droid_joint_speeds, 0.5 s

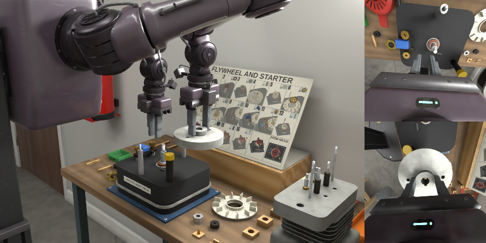R joints 118 44 -117 122 -73 12 76, 402 -171 269, 0 1 -100, 100 0 0, 47. L joints 102 16 -111 106 -70 6 -1, 408 23 206, 0 1 -100, 0 -100 -1, 20. Torso joints 811. Base. Camera -332 -818 598, 68 66 -30, 70 -72 0

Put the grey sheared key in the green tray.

[-0.03, 0.25, -0.14, 0.03, 0.02, -0.15, -0.23, 0.66, 0.00, -0.37, -0.06, -0.28, 0.10, 0.09, 0.10, 0.81, 0.002, 0.000, 0.000, 0.000]
